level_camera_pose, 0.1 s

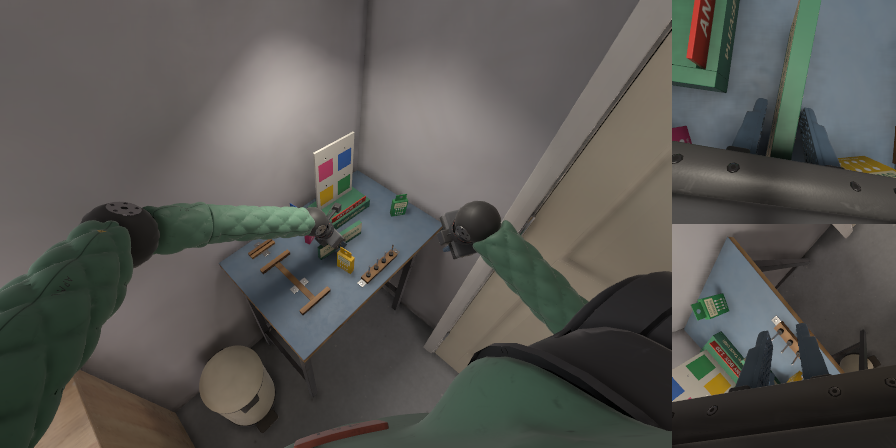R 301 679 510, 2 91 42, 22 41 -89, 27. L 11 882 670, 39 87 31, 63 0 -78, 36. Base. Head -23 49. Camera 1693, 0 76 65, 100 0 0
R575670378502591542522541411027 L503721418539587531563500422036 B500500500 E500500

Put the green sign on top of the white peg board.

L502721418538587531563500422000
